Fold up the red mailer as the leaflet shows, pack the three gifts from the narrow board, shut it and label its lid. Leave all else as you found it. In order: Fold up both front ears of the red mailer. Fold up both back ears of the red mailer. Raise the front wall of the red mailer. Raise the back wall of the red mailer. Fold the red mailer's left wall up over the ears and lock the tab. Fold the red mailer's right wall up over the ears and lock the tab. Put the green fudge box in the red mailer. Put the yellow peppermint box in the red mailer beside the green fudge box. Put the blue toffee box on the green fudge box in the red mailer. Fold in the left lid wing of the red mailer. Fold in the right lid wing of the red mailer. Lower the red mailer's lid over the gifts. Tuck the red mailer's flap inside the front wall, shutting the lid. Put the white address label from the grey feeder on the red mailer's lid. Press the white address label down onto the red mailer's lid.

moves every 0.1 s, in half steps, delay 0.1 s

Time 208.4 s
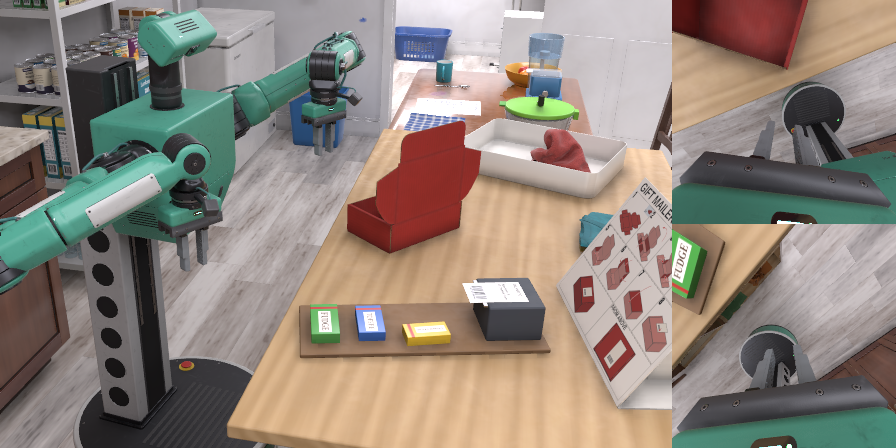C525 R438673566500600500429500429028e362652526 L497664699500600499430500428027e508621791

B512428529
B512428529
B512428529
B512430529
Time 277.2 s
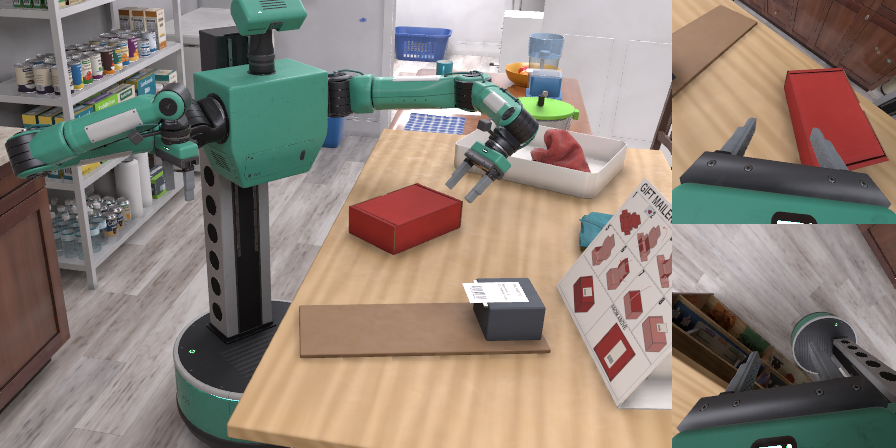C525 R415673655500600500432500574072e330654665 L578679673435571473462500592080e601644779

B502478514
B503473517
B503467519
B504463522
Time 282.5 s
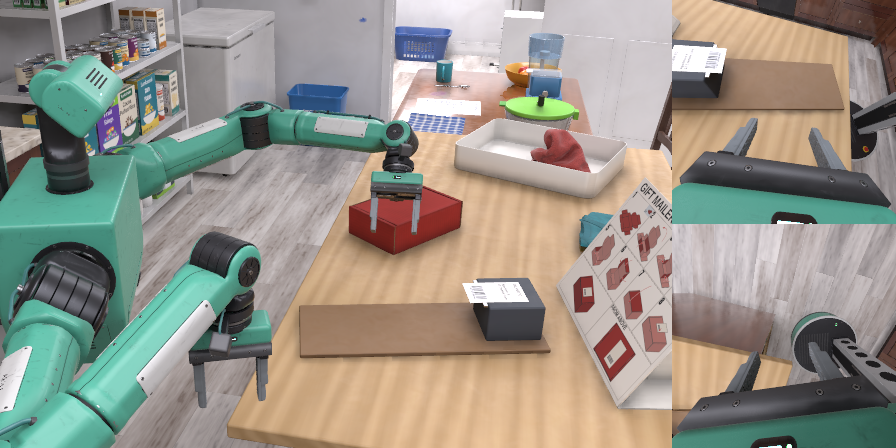C525 R468673469500600500402500479072e415654401 L536679618494572431401503512076e455644693

L523494467513484467496
L525494468513484467500e497474498
L526494470513484470496e501470493
L523494470513484470500e503470490
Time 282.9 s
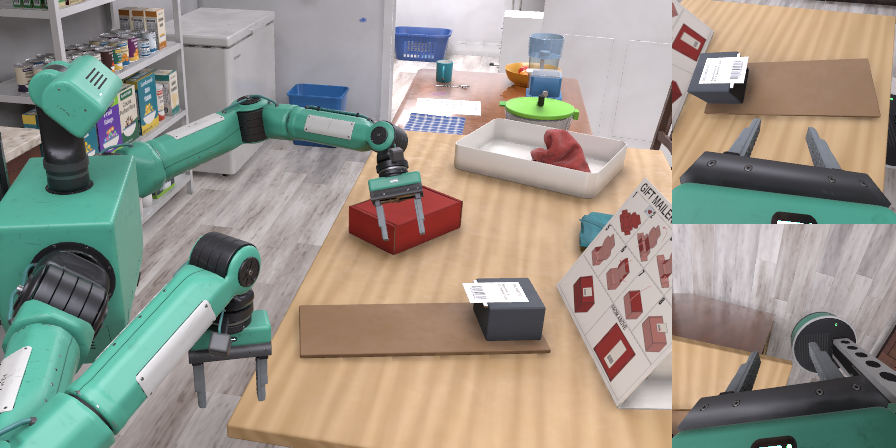C525 R468673469500600500402500479072e415654401 L542678611518577439403525502067e453639694

L522494469513484470495e503464487
L522492469515484468500e506464482
L522490469513484467496e507458478
L523490470512484469500e511458473
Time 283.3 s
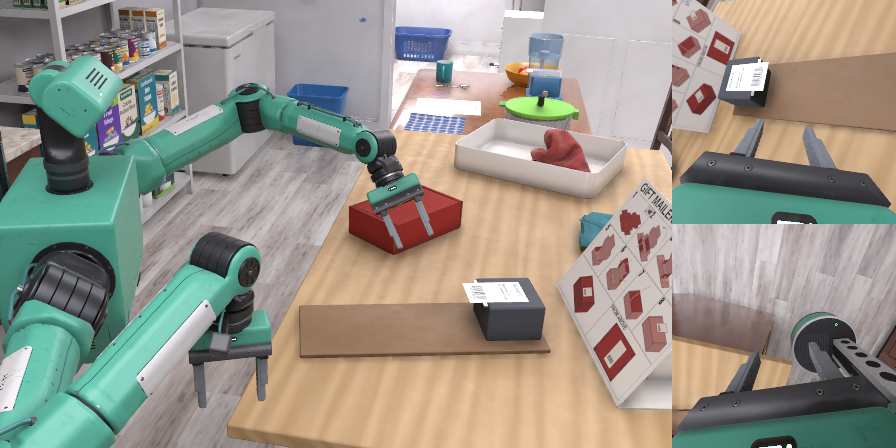C525 R468673469500600500402500479072e415654401 L547677604542576451411545495058e453632692

L522490472513484470496
L521492470515484468500
L521492470515486468496
L521490470513486470500
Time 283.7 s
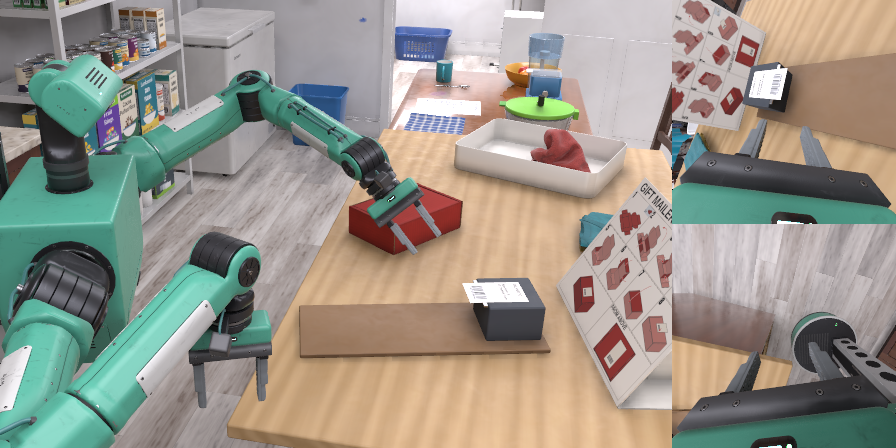C525 R468674469500600500402500479072e415654401 L553676598563568464425565491050e456623685

L522488472513484470495e528496461
L521488470513484467500e533502455
L521488470513484467496e534512456
L521486470515484468500
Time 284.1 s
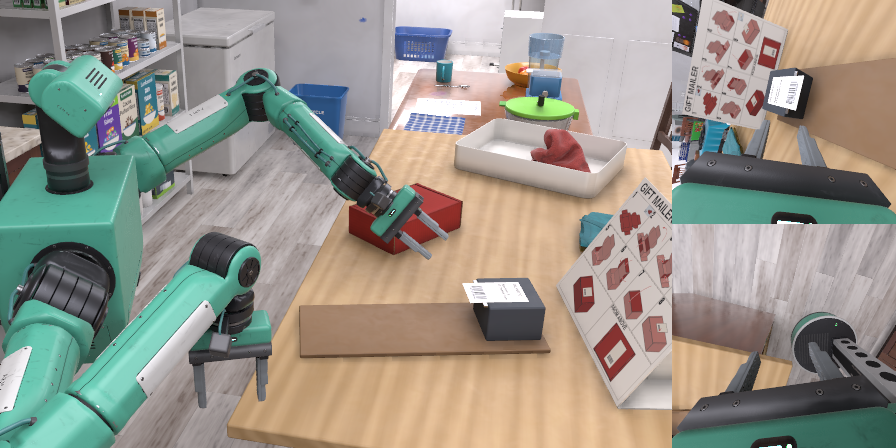C525 R468674469500600500402500479072e415654401 L557674591581555478442581491041e461621677

L519486472515484468496
L519486472513484467500
L519486472512484469495
L519484469512484469500
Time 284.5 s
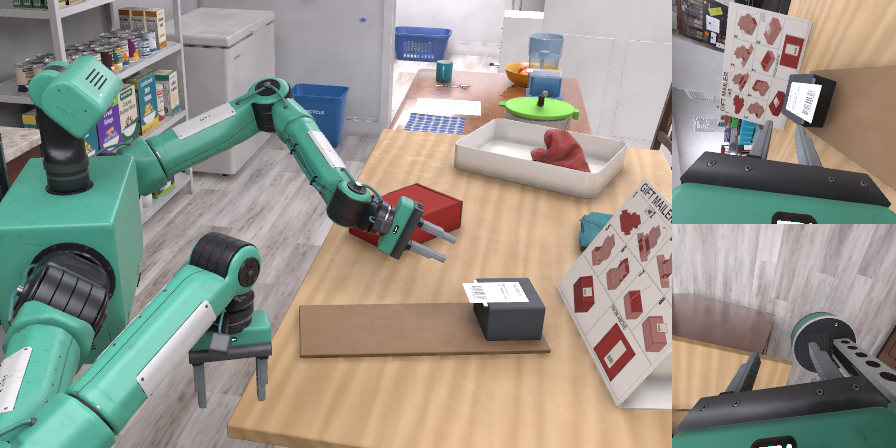C525 R468673469500600500402500479072e416654401 L562671584593536492463593494033e468624667

L515486471513484470500e533512432
L508490483508490481500
L501496496503496492500
hold
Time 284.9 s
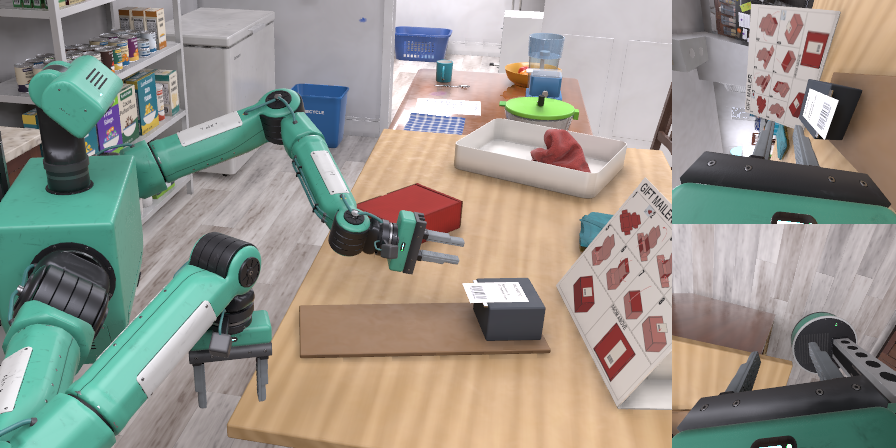C525 R468674469500600500402500479072e416654401 L566669578598518504482598499028e474627656

L498498503
hold
hold
L497524498
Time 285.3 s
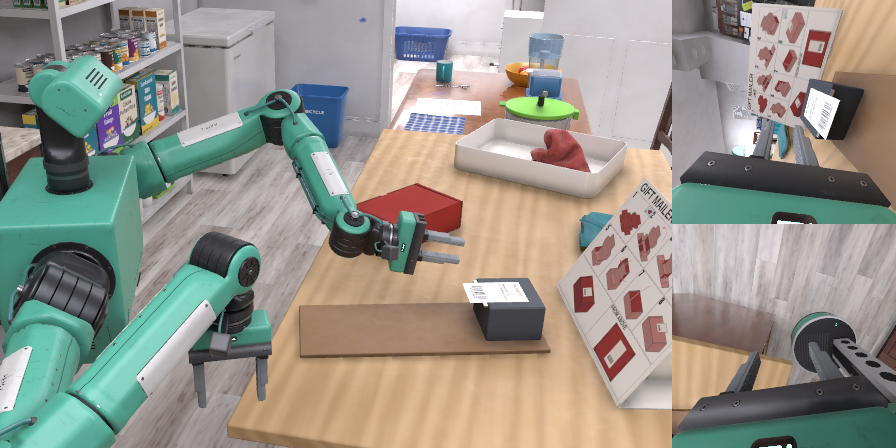C525 R468673469500600500402500479072e416654401 L566669579598518505482598499028e474627655

L498550496
L499564494e515540487
L499562494498500499500e516538479
L496562492
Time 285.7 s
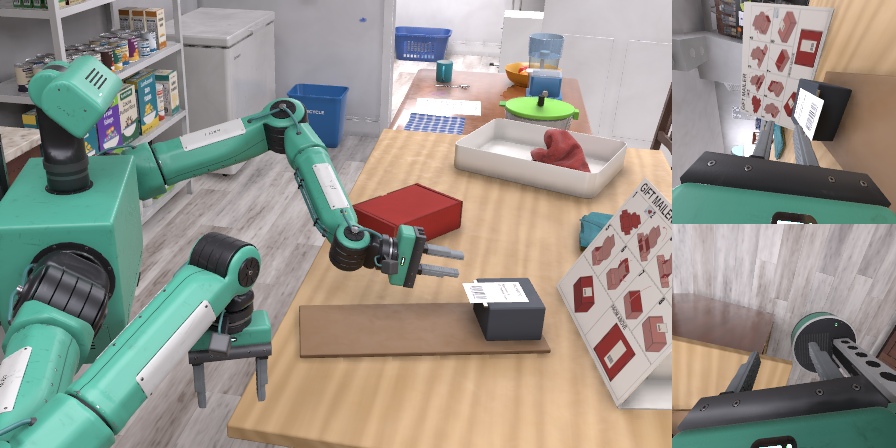C525 R468673469500600500402500479072e416654401 L566677578598518505482598499028e476632654

L498558493
L513538500
L528518504
L533506503
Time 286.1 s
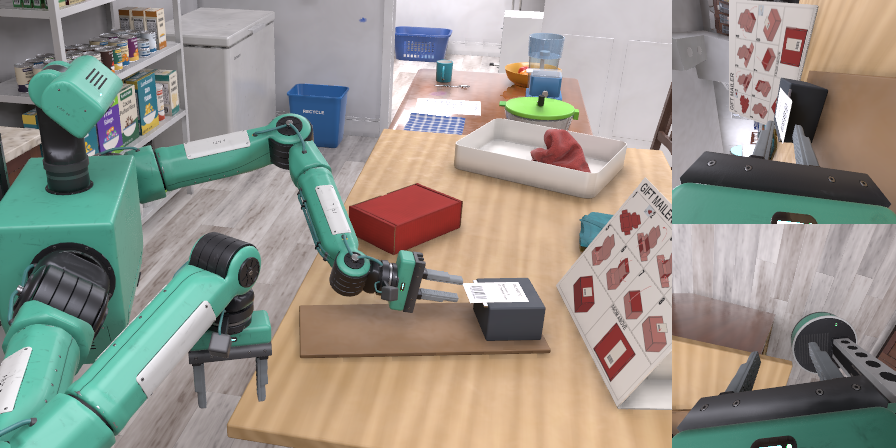C525 R468674469500600500402500479072e416654401 L567689576598517505483599499028e479640651

L532504502e506508482
L519500502
hold
hold
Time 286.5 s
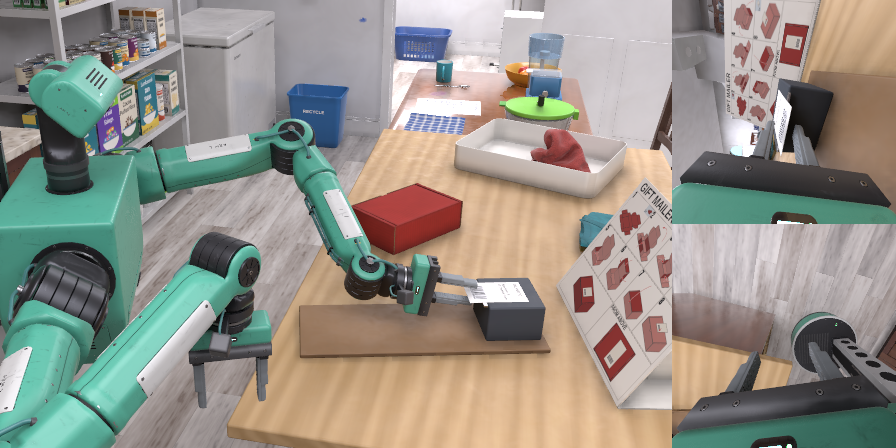C525 R468674469500600500402500479072e416654401 L574690576598517505483599499028e480641648

L498498503500498500472
hold
hold
hold
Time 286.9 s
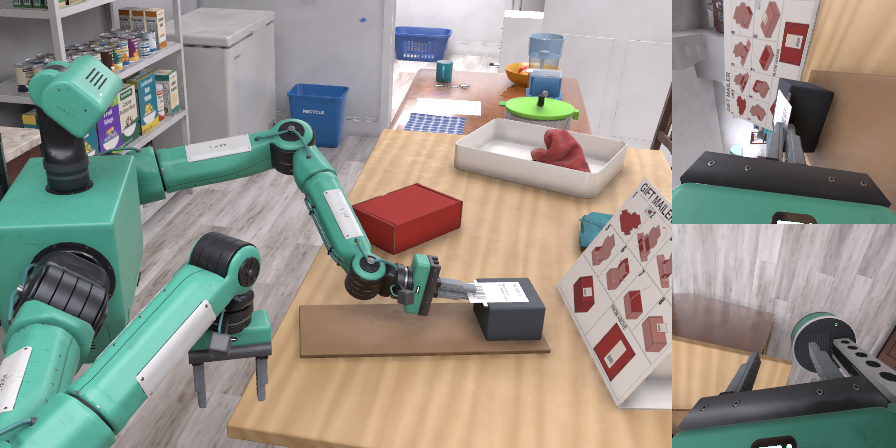C525 R468673469500600500402500479072e416654401 L574690577598517505483599499001e480641648

hold
hold
L492498501
L487490500
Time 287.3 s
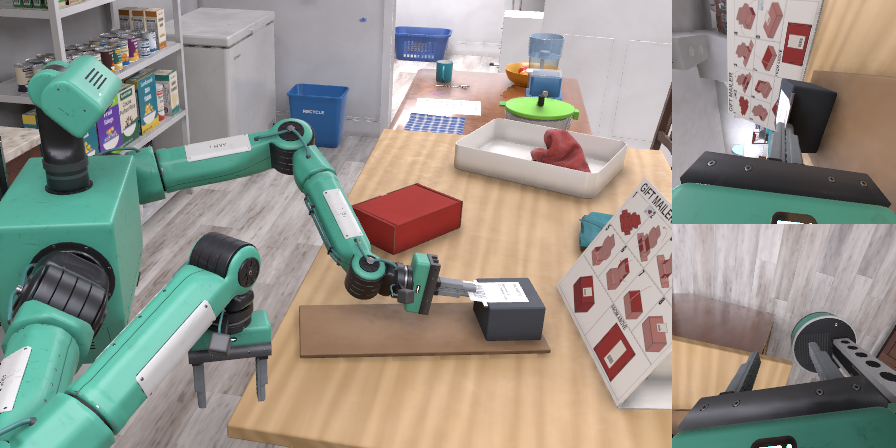C525 R468674469500600500402500479072e416654401 L574689577599516505484599499000e480641648

L482482501
L477478500
L486484502
hold
